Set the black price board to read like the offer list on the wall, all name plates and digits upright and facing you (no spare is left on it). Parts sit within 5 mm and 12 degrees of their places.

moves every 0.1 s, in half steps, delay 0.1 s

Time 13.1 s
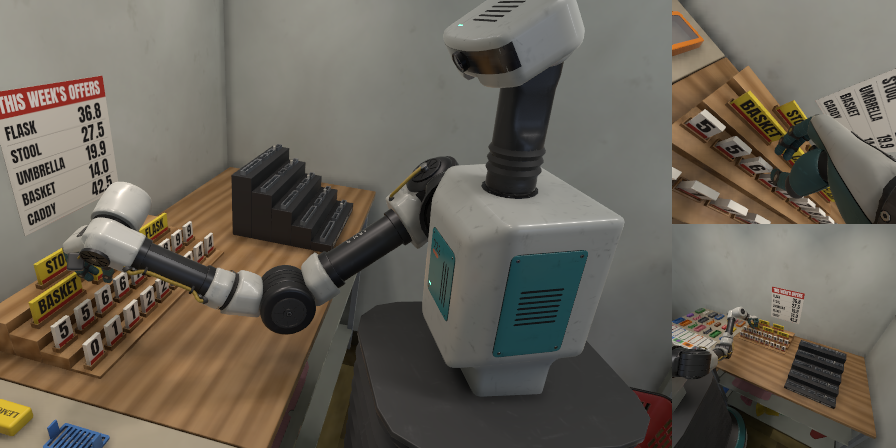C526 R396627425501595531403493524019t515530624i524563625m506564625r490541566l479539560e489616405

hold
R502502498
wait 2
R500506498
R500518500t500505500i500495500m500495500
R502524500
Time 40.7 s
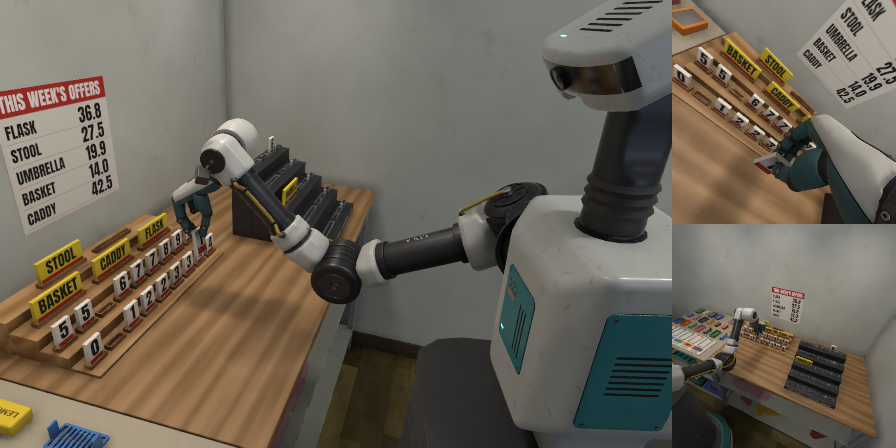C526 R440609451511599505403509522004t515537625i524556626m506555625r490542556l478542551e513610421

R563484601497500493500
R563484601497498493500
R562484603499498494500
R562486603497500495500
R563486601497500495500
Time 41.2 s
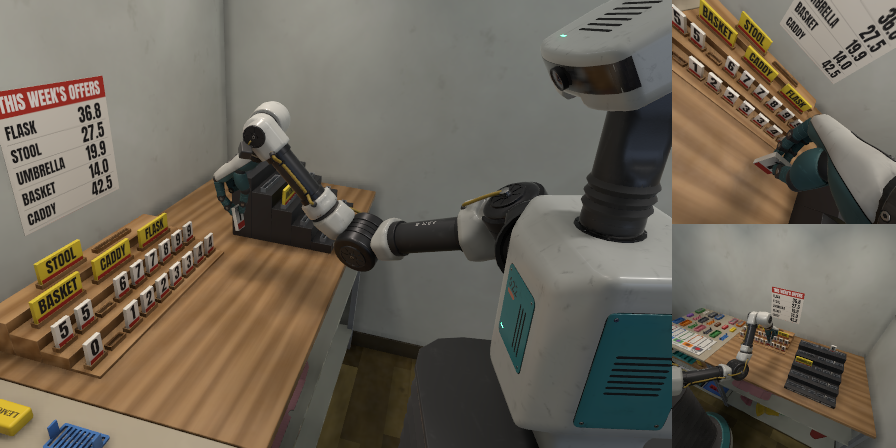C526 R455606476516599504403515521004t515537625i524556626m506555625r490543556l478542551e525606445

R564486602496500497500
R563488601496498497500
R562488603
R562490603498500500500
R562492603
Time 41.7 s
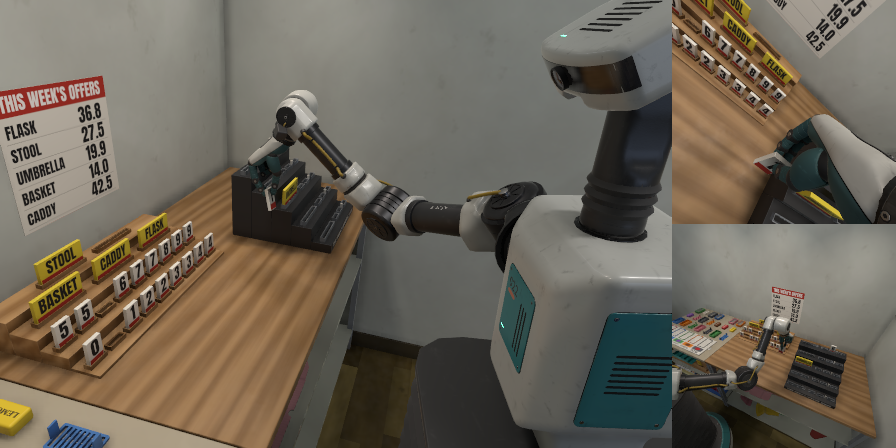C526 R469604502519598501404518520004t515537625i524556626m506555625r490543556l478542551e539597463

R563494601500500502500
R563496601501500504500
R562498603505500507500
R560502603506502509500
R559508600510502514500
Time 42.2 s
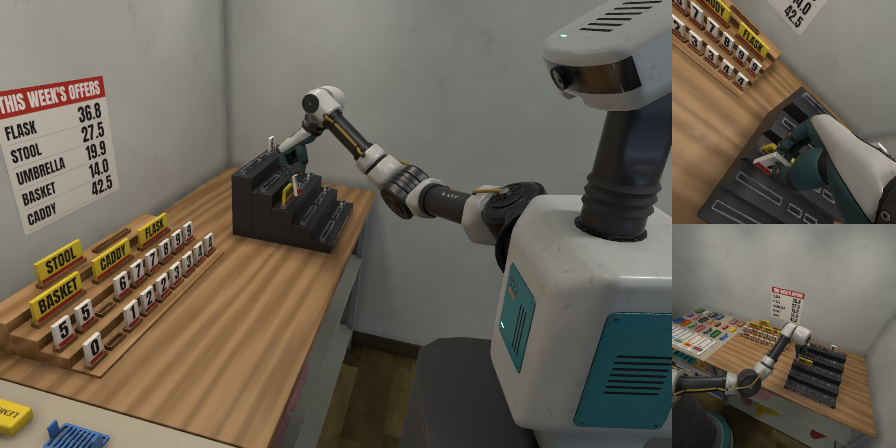C526 R484604528516599501403515520004t515537625i524556626m506555625r490543556l478542551e550587472

R559514600513502517500i499493497m500495498
R559524598515502519500
R554536593517504519500
R543550573515504517500
R531558551514504515500
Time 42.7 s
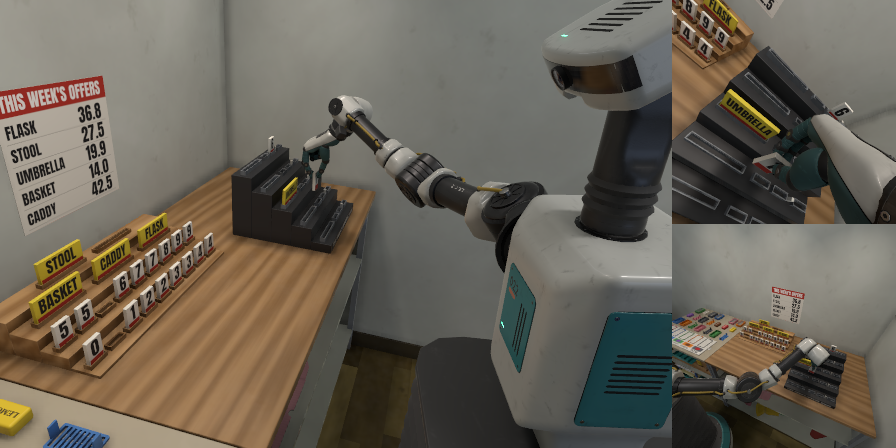C526 R496611553501599511403499523004t515537625i524555625m507556626r490543556l478542551e557581476

R518548526
R509534506
R503516494
hold
hold
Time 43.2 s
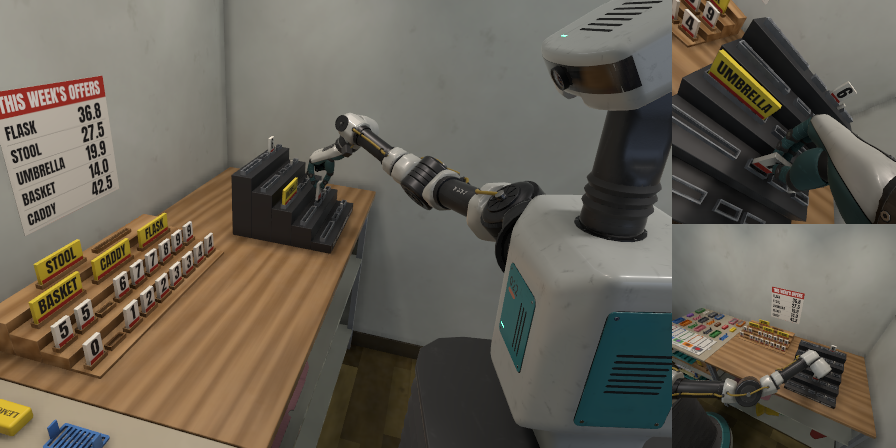C526 R499620559497599515403493524004t515537625i524555625m507556626r490543556l478542551e561582477

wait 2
R507494497508502499500
R505498493513504496500
R504502489511502496500
R502506488
R501508492
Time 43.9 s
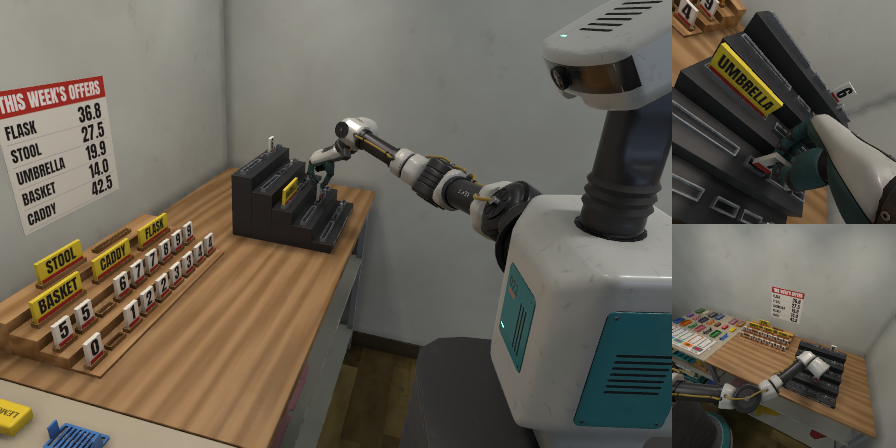C526 R499621559499598521403494525004t515537625i524555625m507556626r490543556l478542551e568583478

R501510494
R503512493
R505508493
R505504493
hold
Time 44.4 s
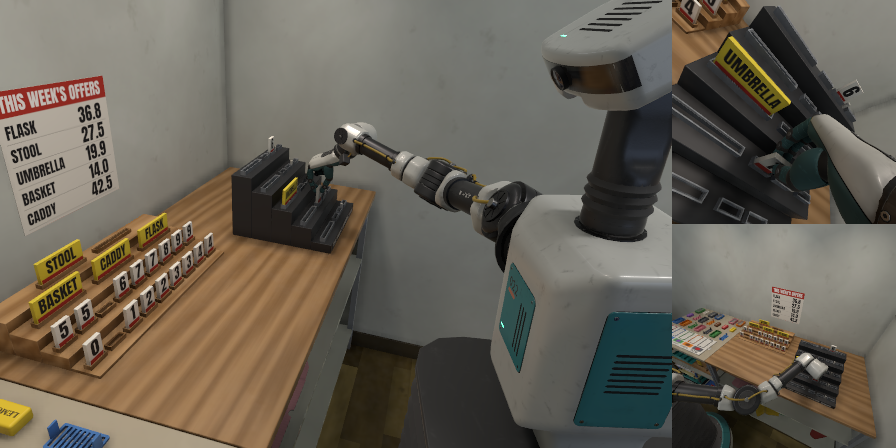C526 R499624559499598521403494525004t515537625i524555625m507556626r490543556l478542551e569584478

hold
hold
hold
R505496495t502510497i498495498m499495498
R505498495t501504499i499498499m500498499
Rt500499500i500501500m500501500
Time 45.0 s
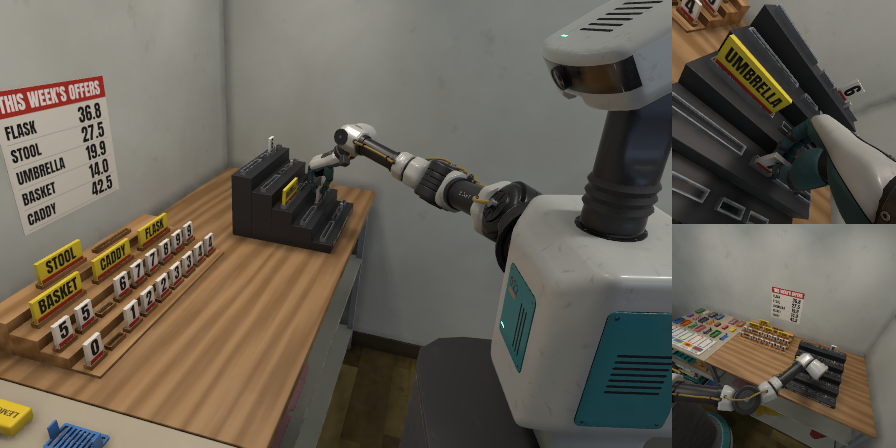C526 R499625559499598521403493525004t516537625i524556625m507556626r490543556l478542551e569584478

R503496494t500497500i501503500m500503500
R503484494t500495500i501505500m500505500
R503470493t500493499i500507500m500508499r500498503l500499501
R501444486498500498500t500496500m500505500r500498506l501498505
R495424475497498495500r500498506l500499504
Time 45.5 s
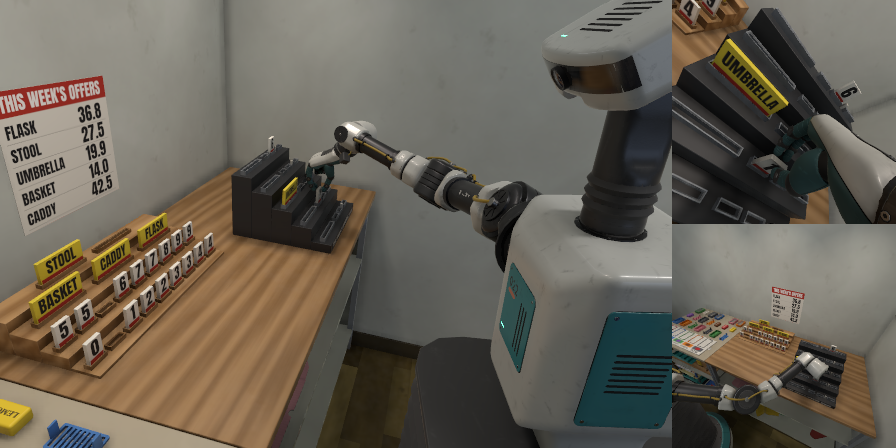C526 R499622559499598521403494525017t515530624i524562625m507563625r490541558l478541551e568583478

R477414449492496490500r500500503l500499503
R459422425489496484500r500500502l501498503
R442440408489496484500r500500502l501498503
R431458400492498486500r500500502
R425476399496498491500r500500502l500500502
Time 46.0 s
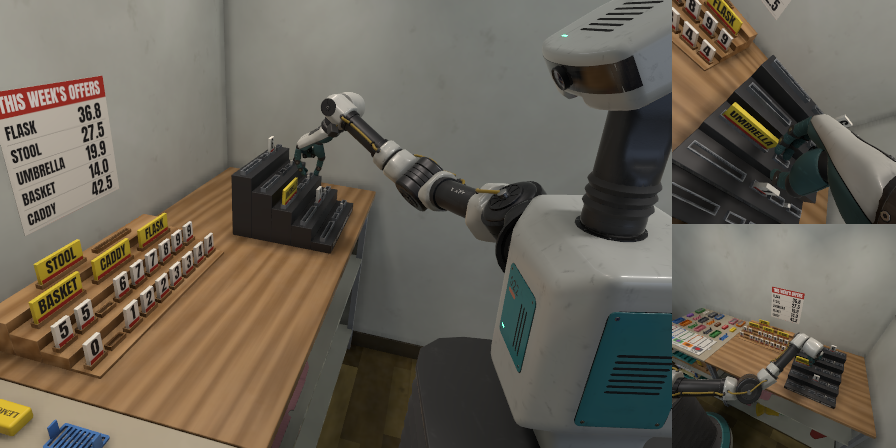C526 R490605544508599514403505522020t515530625i524564625m507564626r490540564l479538557e558583476

R421488402499498494500r500500502
R420498404502500498500l500501501
R418506405506500501500l500501501
R420512406508500501500
R418514405507500503500
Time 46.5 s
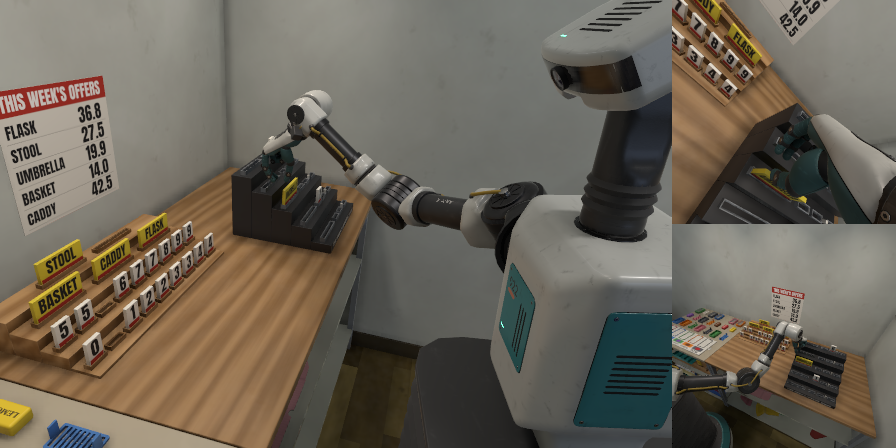C526 R470604521511598516403507522020t515530625i524564625m507564626r490540566l478539559e545592468

R420516406509500504500
R422520404509500504500
R425522403509502504500
R425522401509502504500
R430524397509500504500
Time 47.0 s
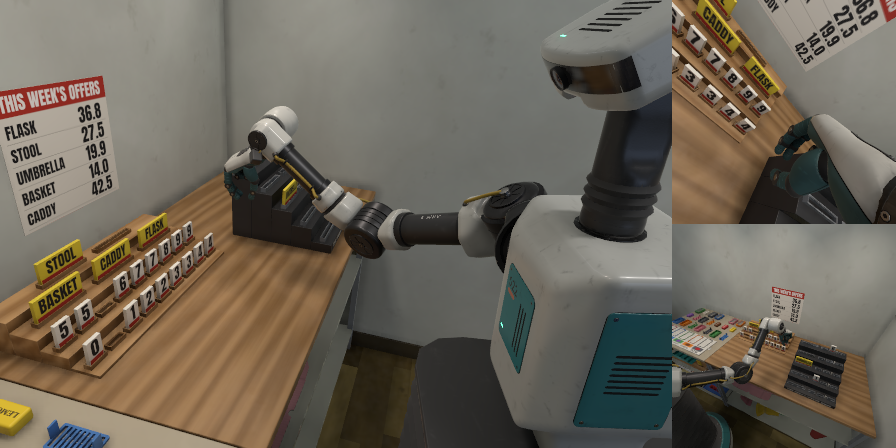C526 R450610499509597523403503523020t515530625i524564625m507564626r490540566l478539560e530603453

R436524397509500504500
R441526393510500502500
R443524392508502501500
R446524388508502501500
R448524389508500501500
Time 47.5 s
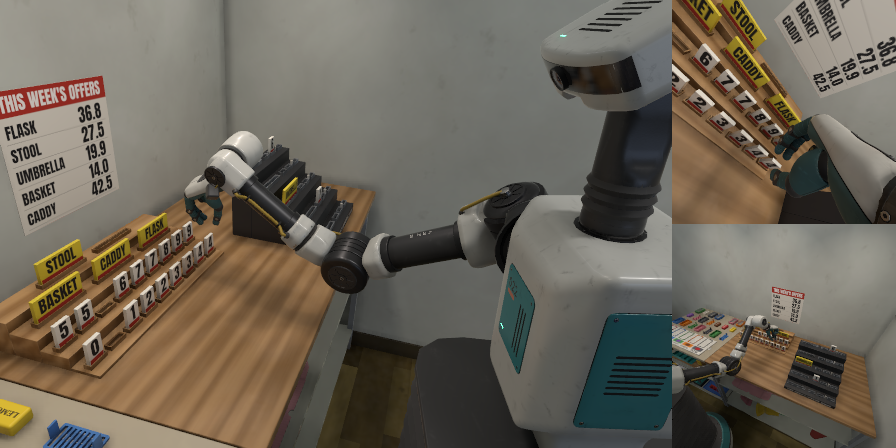C526 R434616473507595530403499524020t515530625i524564625m507564626r490540566l478539560e518611431

R450526389508500501500
R451526389508500501500
R452526387510500502500
R452526387510500502500
R450528387510500502500
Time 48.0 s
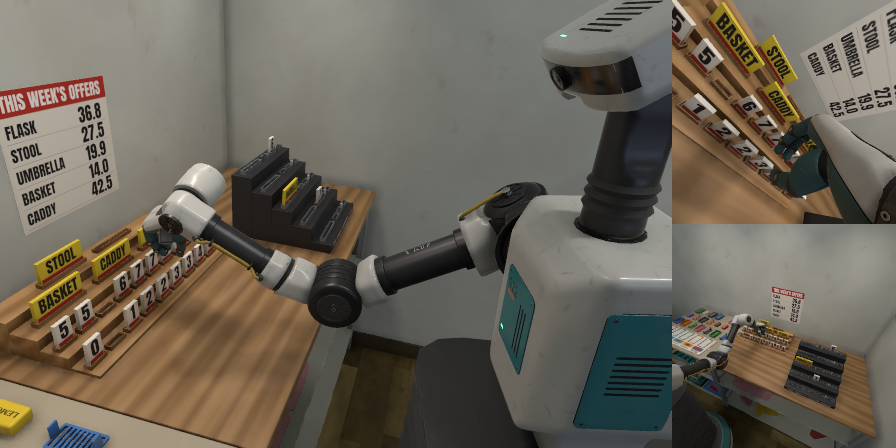C526 R422623447506593537403497524020t515530625i524564625m507564626r490540566l478539560e512613408

R451530389510502502500
R456532400509500504500
R464534418507500503500
R479530449506500503500
R490526476
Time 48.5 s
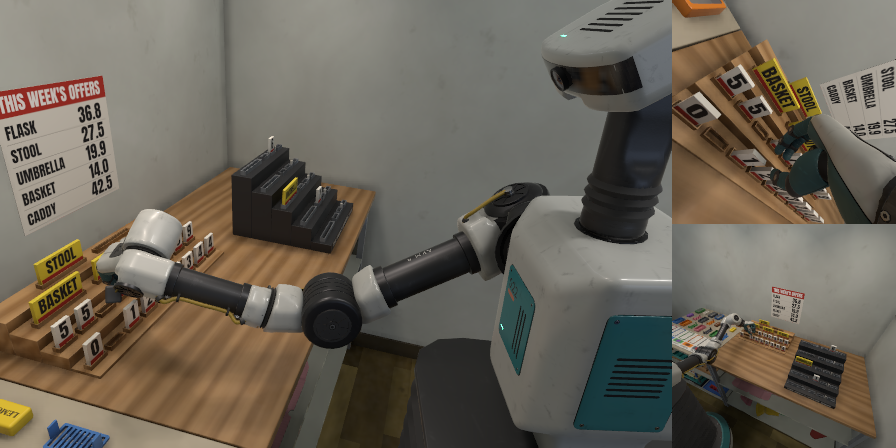C526 R411632423505590544403493524020t515530625i524564625m507564626r490540566l478539560e509609390

R499514492
hold
hold
R502496498
hold
R502504498
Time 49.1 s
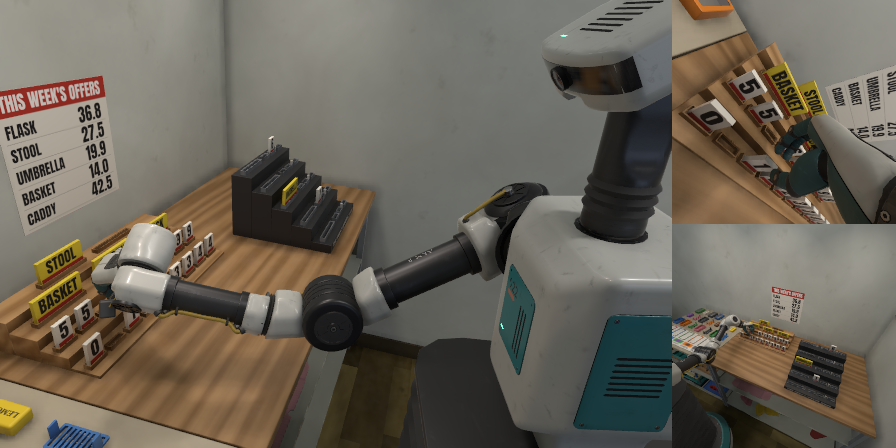C526 R410635422504590544403493524020t515530625i524564625m507564626r490540566l478539560e509609388

R502514498
R502524498t500506499i500496500m499494499
R502526498
R502520498t500506500i500496500m500495500
R502510498i500495500m500496500
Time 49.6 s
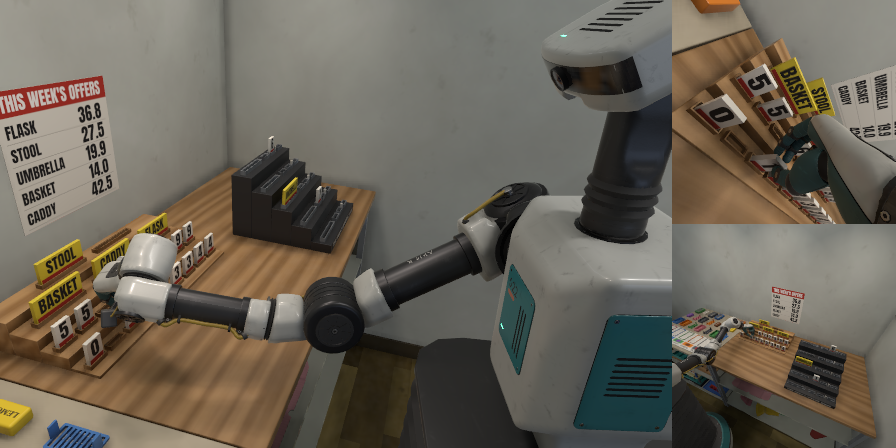C526 R410640422504590544403493524010t515535624i524561625m506559625r490540566l478539560e510610389

R502502498t499503500m500496500
Rt499500500i500495500m500499500
Ri499495500
Rt500502500i499499500m500499500
R502492498t501508498i499499499m500497499r500500499l501500499
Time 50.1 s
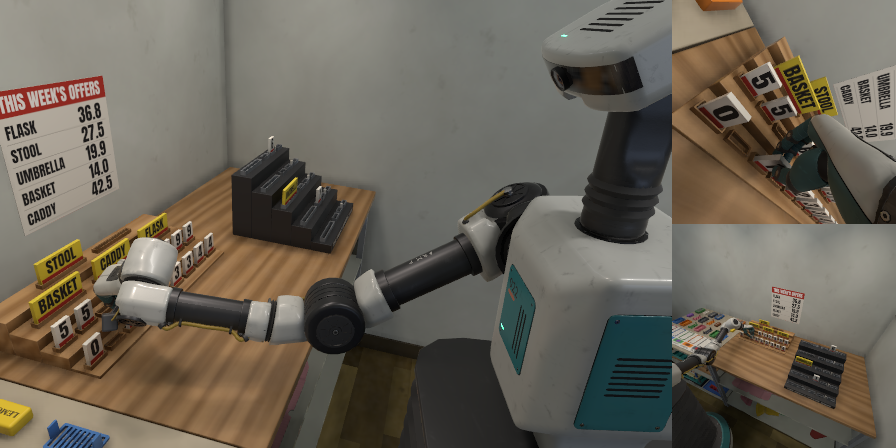C526 R410641422504590544403493524006t514535625i524555626m506557626r490540566l478539560e510610389

R502480498t502512496i499498498m500495498r500500497l501500497
R502458498t502513495i499495498m500494497
R504432501t501511496i499494498r500500497l501500497
R512410514500500500500m499493497r500500497l501500498
R522400535m499494497l500500498
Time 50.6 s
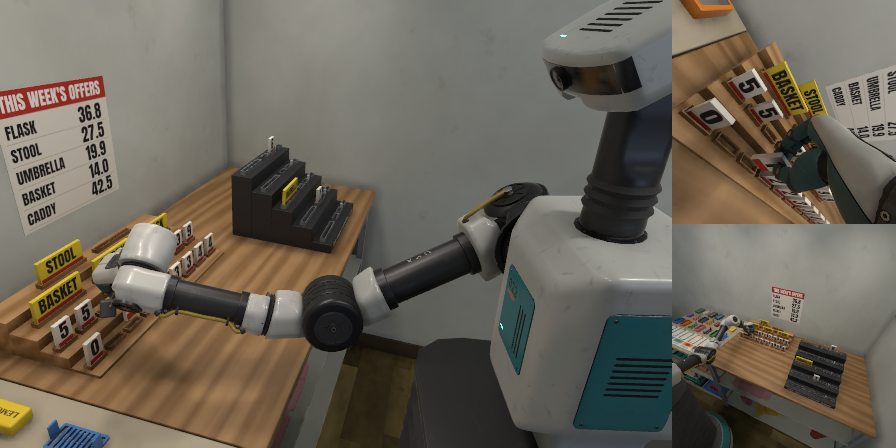C526 R410633422504590544403492524004t515538624i524556625m507556625r490540562l479539556e509609388

R532406557498502498500r500500497l500500498
R541416575499502496500
R547432588r500501497l500501498
R553446597501502496500
R555458600501502496500
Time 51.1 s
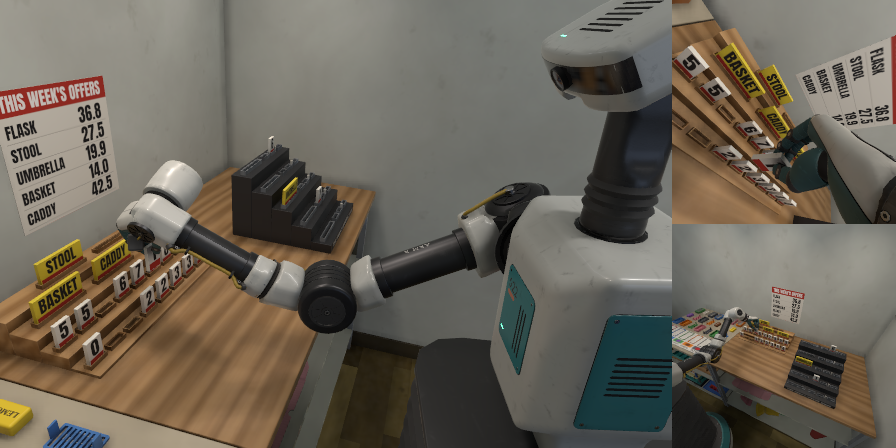C526 R419613439506590543403494525004t515537624i524556625m506556625r490540558l479540553e507607397

R557464600501502496500r500501498l500501498
R556466602501502496500
R556468602501504496500
R556470602r499502499l500501500
R556472604
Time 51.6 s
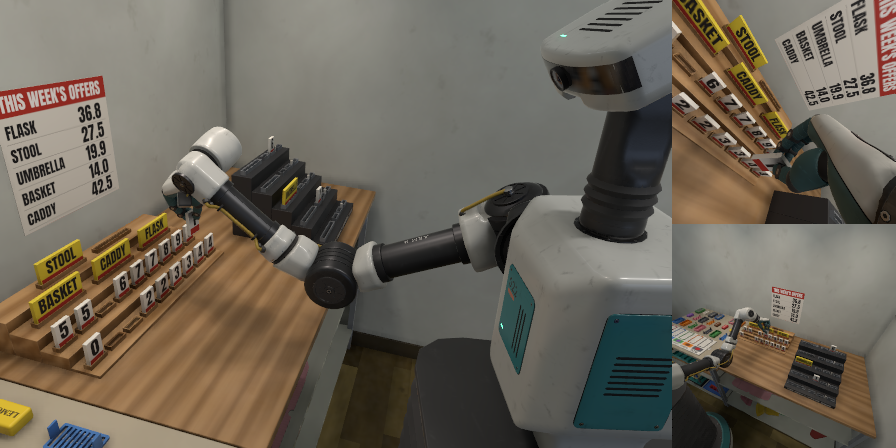C526 R432606464510589544404498527004t515537624i524556625m506556625r490542556l478541551e510608415

R556474604502502498500
R554476604
R554476604
R554476606502500498500
R552476605
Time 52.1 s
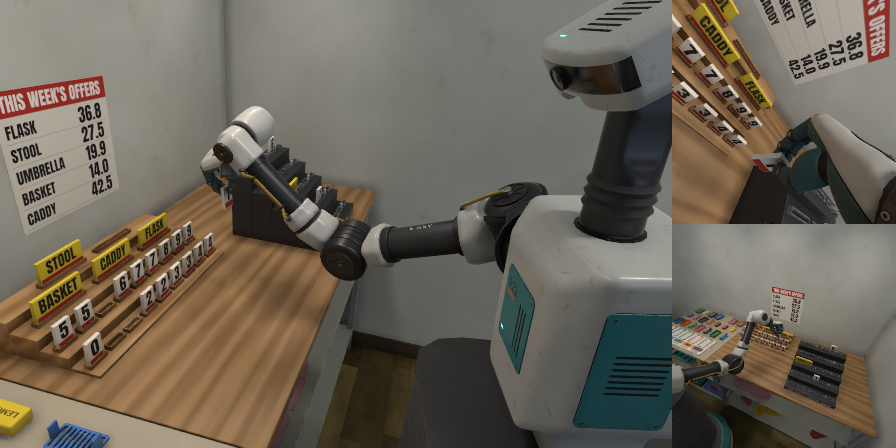C526 R445601490511589544404498528004t515537624i524556625m506556625r490543556l478542551e518606435

R551476607502500500500
R549476607504500503500
R551476607
R552478605
R553480608501500504500
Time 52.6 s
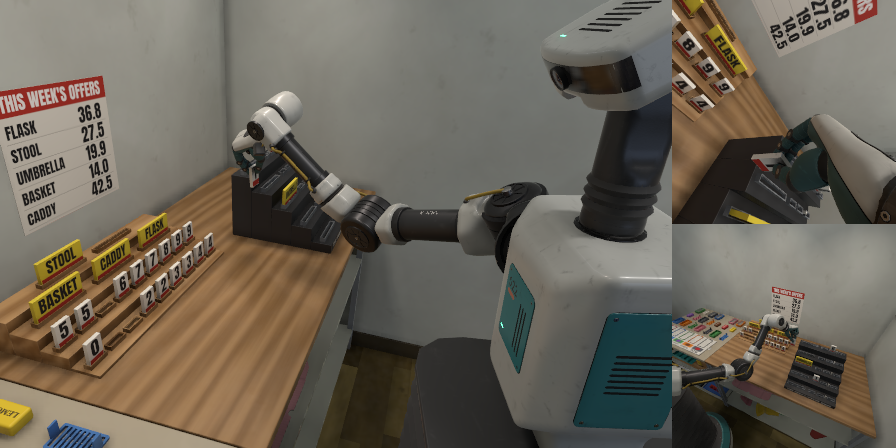C526 R457596517511588546404498528004t515537624i524556625m506556625r490543556l478542551e528599453

R554484606
R557486606503498505500
R561492601501496504500t500511497
R567500600501496504500
R570514592499496504500
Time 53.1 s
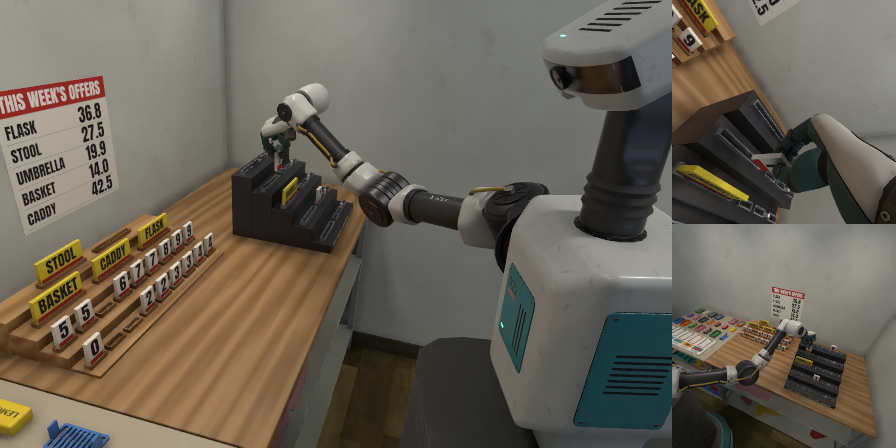C526 R470594543508588546404495526004t515537624i524556625m506556625r490543556l478542551e537590465

R574532585497496504500
R563550565497496504500
R547566543
R527562521500498502500
R513546506
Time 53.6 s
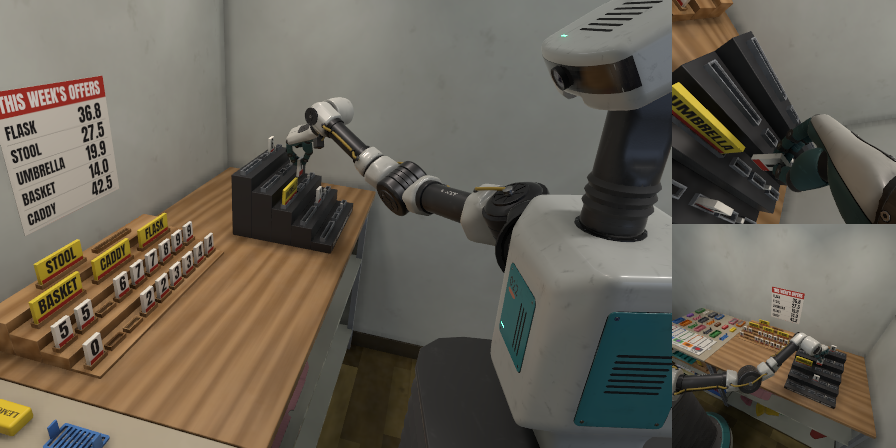C526 R483606561505589545403493524004t515537625i524556625m506556625r490543556l478542551e547585472

R507524497
hold
hold
R503496494
hold
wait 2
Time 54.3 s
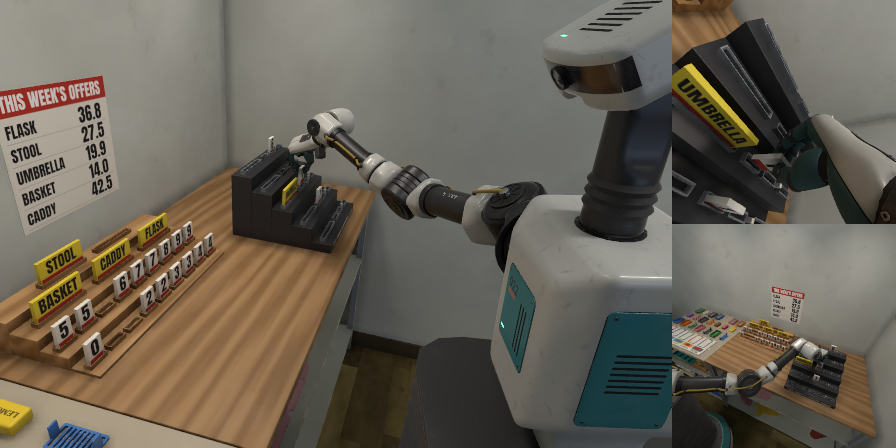C526 R484611562504589545403493523004t515537625i524556625m506556625r490543556l478542551e550587472

R503496493
R504496491
hold
hold
hold
R505500497498498498500
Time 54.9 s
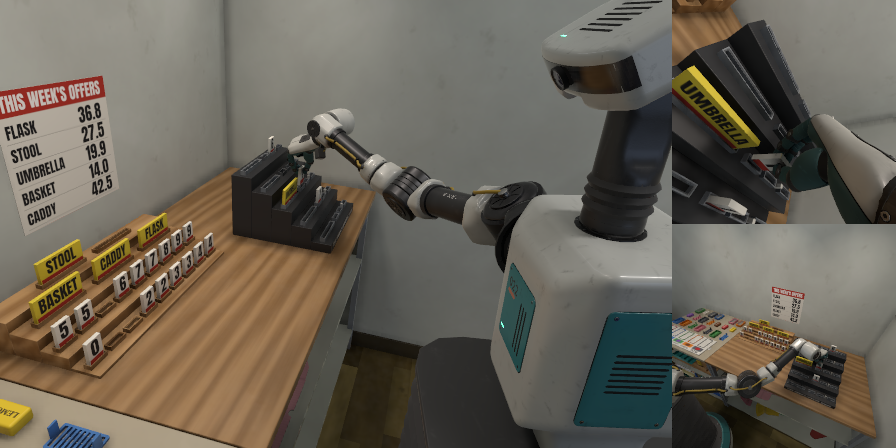C526 R484611561504589545403493523004t515537625i524556625m506556625r490543556l478542551e551588472

R506506499499496496500
R505512497499496496500
R503514494
R503510494
R505508495
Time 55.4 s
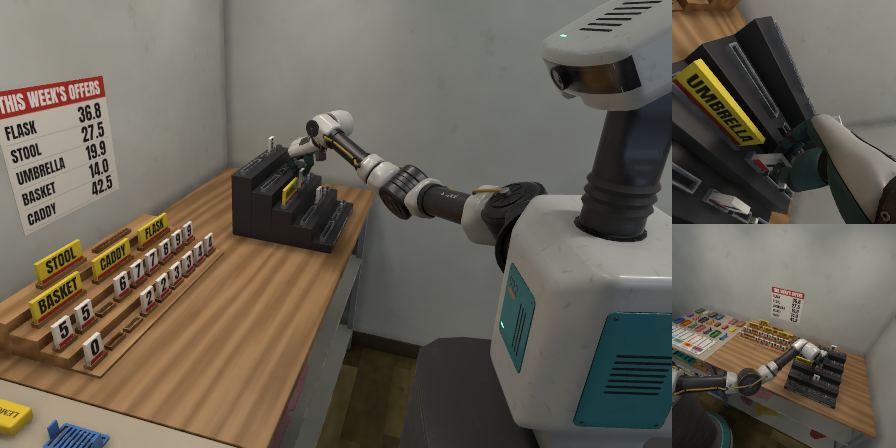C526 R484614561505590544402495521004t515537625i524556625m506556625r490543556l478542551e549587472

R505504495
hold
hold
hold
Rt500506498i500497499m500498499
R503498494t500501500i500499500m500499500
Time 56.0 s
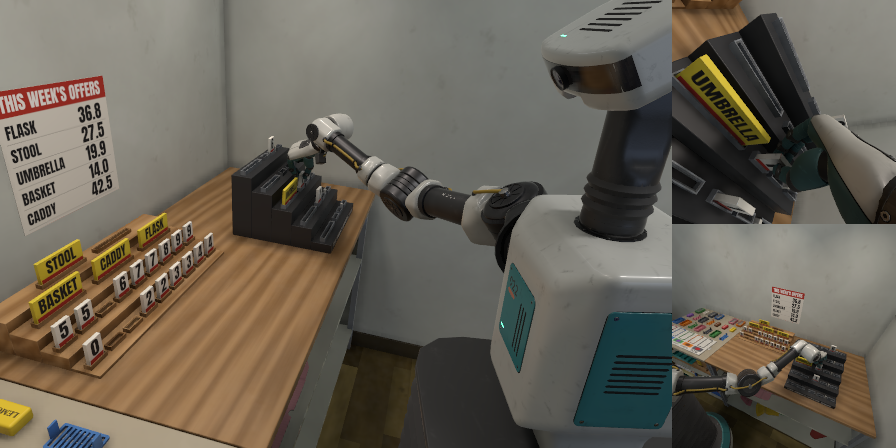C526 R484615561505590544402495521004t515537625i524556625m506556625r490543556l478542551e549588472

Rt500498500i500502500m500502500
R503496494t500496500i500504500m500504500
R505484495t500493500i500508500m500508500r500499502l500499501
R503472494i500506500m500506500r501497503l501498505
R502458488t500497500r500499505l500499503
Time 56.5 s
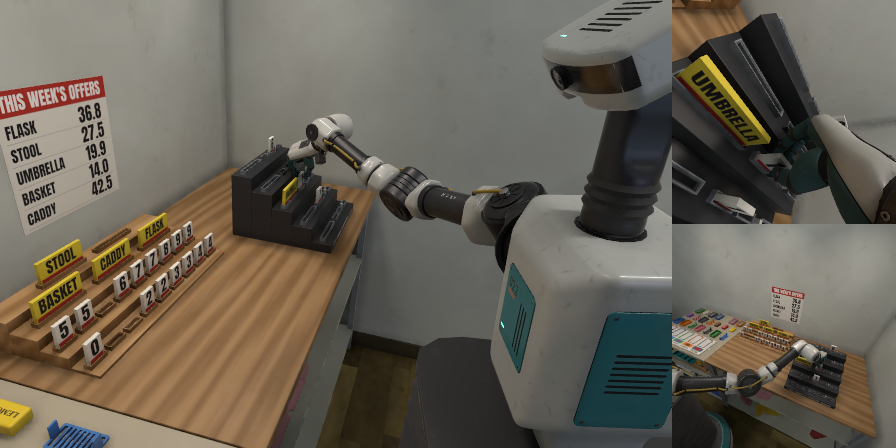C526 R484615561505590544402495521013t515532625i524560625m506560625r490543556l478542551e549588472

R496452477r500499503l501499505
R483454452496500499500r499501504l501499504
R469462427494500499500r500501504
R457474404492500499500l500500502
R453480394490500498500r500500502l500500501
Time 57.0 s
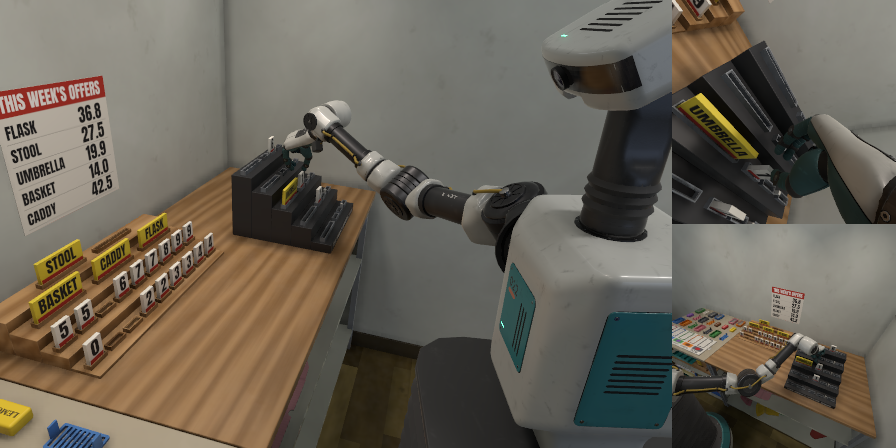C526 R481606554506591542402496522020t515529625i524564625m506564625r490541563l479539558e550588472

R451486389490502498500
R450490389490502500500r500499501
R450498389490500500500
R448500389490500500500r500499501
R447504390491500502500
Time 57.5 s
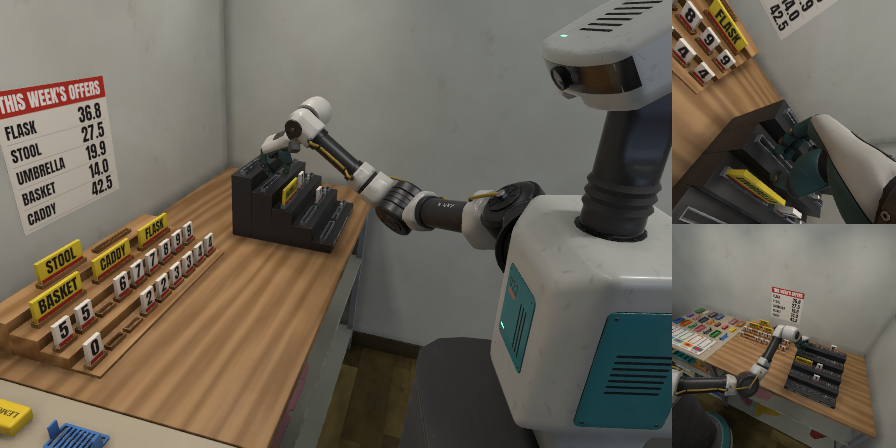C526 R468604528507593535403498523020t515529625i524564625m506564625r490541565l478539559e547596468

R447508392491500502500
R447512392491500502500
R447512392491500502500
R447514392491500502500
R447516392491500504500
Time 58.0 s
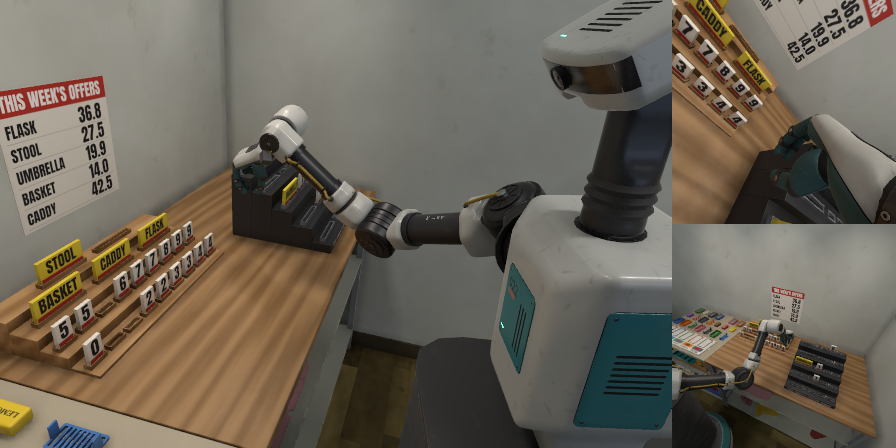C526 R455607501505596528403498523020t515529625i524564625m506564625r490540566l479539559e535605455

R447518392491500504500
R447518392491500504500
R446518394491500502500
R446520394491500502500
R449520393493500503500
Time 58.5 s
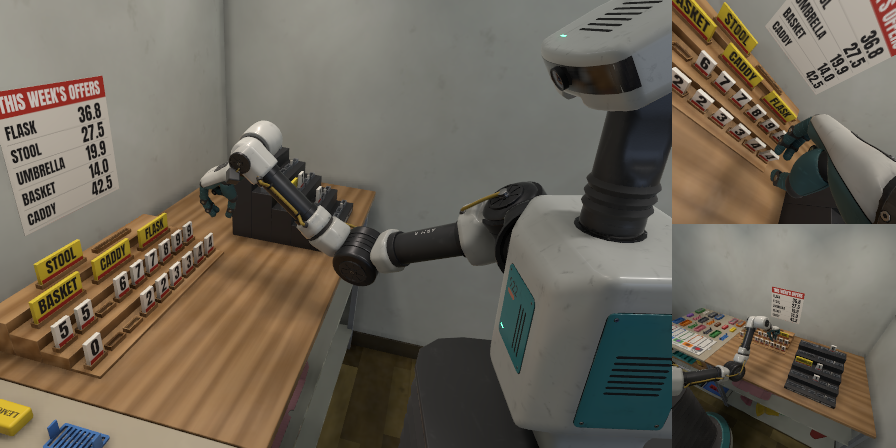C526 R441612475502598521403497523020t515529625i524564625m506564625r490540566l479539559e523612437

R449520393493500505500
R449520393493500505500
R449520393491500504500
R449520393491498504500
R451520393491500504500
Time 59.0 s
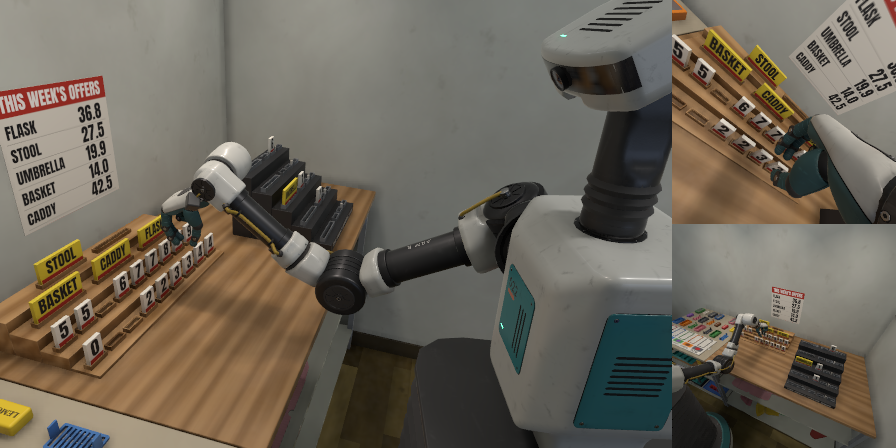C526 R428618449499599515403496523020t515529625i524564625m506564625r490540566l479539559e515614417

R451520393493500505500
R453520392493500505500
R453522392493500505500
R453522392493500505500
R453524392493500505500
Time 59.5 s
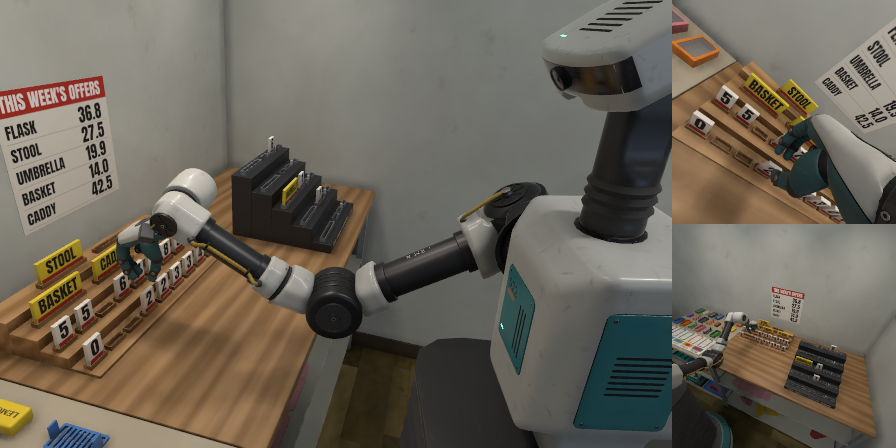C526 R416624423496600508403494524020t515529625i524564625m506564625r490540566l479539559e510612398

R457528394493500503500
R463532406493500503500
R470532423495500503500
R481532452
R492524476
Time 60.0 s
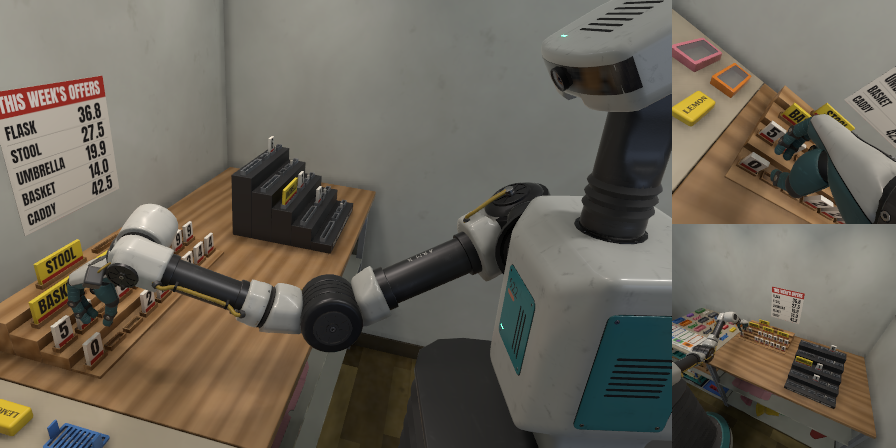C526 R405632400494600503403494524020t515529625i524564625m506564625r490540566l479539559e508607386

R499514492
R503504496
hold
hold
hold
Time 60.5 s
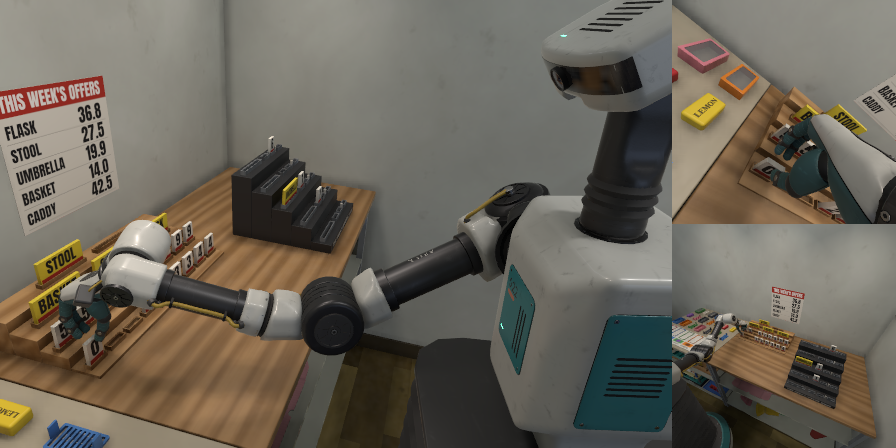C526 R404636397493600502403493524020t515529625i524564625m506564625r490540566l479539559e509607384

hold
R502496502
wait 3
R502504500
R500514500t500507500i500495500m500495500
R502522500
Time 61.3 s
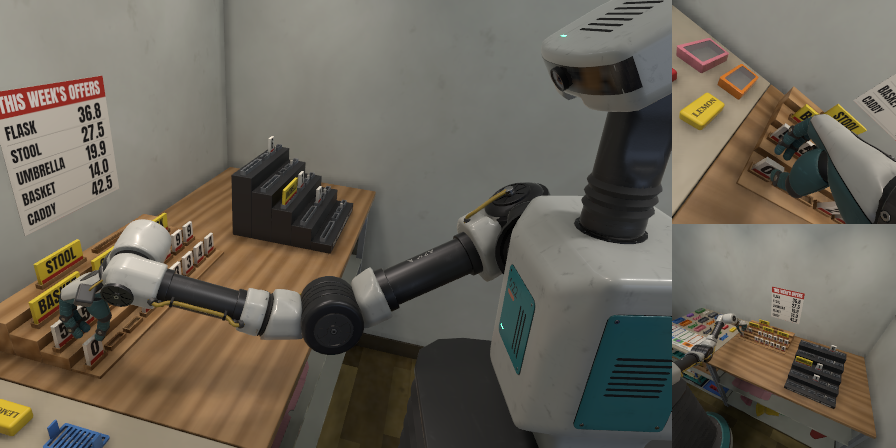C526 R404636397493600502403493524020t515529625i524564625m506564625r490540566l479539559e508607384

R502520498t500506500i500495500m500495500
R502512498t500506500i500495500m500495500
R502506498t500506500i500495500m500495500
Rt500501499m500499500
Rt501506498i499498499m500498499
